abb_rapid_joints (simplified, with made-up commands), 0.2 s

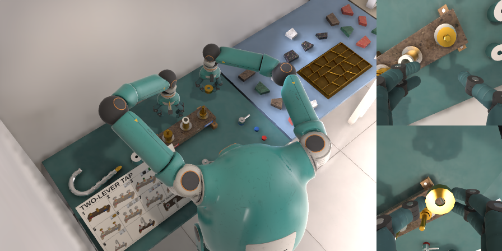R joints 105 30 -76 67 -85 90 -26, 554 -14 164, 0 0 -100, -8 -100 0, 32, tips 0 -25 145, 12 24 146, -12 24 146. L joints 132 67 -119 111 -65 64 136, 447 194 190, 0 0 -100, 18 98 0, 52, tips 0 35 145, 12 -34 147, -12 -34 147. Torso joints 463. Base. Camera -438 359 1545, 51 -14 -85, -26 -97 1
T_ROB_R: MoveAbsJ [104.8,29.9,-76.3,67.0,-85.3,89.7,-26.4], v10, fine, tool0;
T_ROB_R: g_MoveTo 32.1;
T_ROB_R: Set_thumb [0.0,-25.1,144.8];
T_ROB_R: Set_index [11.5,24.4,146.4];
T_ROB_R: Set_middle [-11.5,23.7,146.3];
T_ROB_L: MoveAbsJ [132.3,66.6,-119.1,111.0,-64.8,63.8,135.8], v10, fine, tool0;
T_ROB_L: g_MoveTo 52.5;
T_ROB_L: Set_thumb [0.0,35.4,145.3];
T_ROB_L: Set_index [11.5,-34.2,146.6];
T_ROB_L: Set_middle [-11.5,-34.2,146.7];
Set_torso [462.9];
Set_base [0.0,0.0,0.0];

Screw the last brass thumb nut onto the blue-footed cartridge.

T_ROB_R: MoveAbsJ [104.8,30.0,-76.2,67.1,-85.2,89.8,-26.4], v300, fine, tool0;
T_ROB_R: g_MoveTo 17.3;
T_ROB_R: Set_thumb [0.0,-5.1,137.5];
T_ROB_R: Set_index [11.5,7.9,141.3];
T_ROB_R: Set_middle [-11.5,8.9,141.4];
T_ROB_L: MoveAbsJ [132.3,66.7,-119.1,111.1,-64.8,63.7,135.8], v300, fine, tool0;
T_ROB_L: g_MoveTo 52.9;
T_ROB_L: Set_thumb [0.0,35.3,145.3];
T_ROB_L: Set_index [11.5,-34.0,146.6];
T_ROB_L: Set_middle [-11.5,-34.8,146.7];
Set_base [-37.9,18.3,0.1];
